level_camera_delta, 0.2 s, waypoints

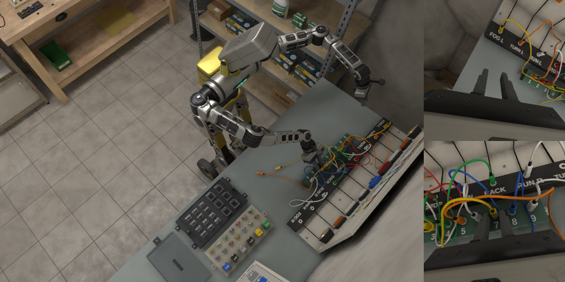R 478 1568 619, 49 71 -50, -71 0 -70, 22. L 724 1457 934, 35 91 -20, -49 0 -87, 28. Base. Camera 2469, -4 89 44, 100 5 0

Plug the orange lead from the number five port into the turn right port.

R491487508500500500500 L500500500 B500500500
